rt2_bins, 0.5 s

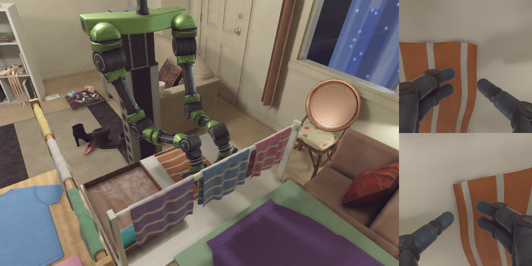R 663 -90 66, 0 0 -100, -100 9 0, 28, tips 0 -23 145, 12 22 147, -12 22 147. L 662 81 67, 0 0 -100, 100 0 0, 28, tips 0 23 145, 12 -21 147, -12 -22 147. Base. Camera 1304 -609 1004, -63 50 -59, 60 80 5

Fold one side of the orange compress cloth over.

0 129 132 103 129 132 128 199 128 128 128 128 128 128 128 128 128 130 130 102 127 132 128 200 128 128 128 128 128 128 128 128 128 128 128 128
